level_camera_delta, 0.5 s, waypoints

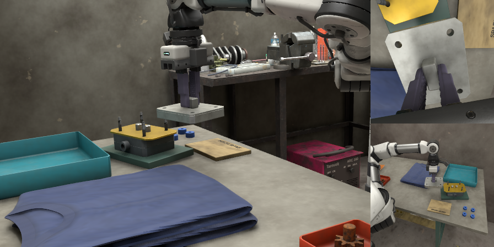R 0 179 1026, 0 100 0, 75 0 66, 18. Base. Camera 328, -1 22 98, 100 6 0

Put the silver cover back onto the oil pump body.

R398501588500496501482 B500500500
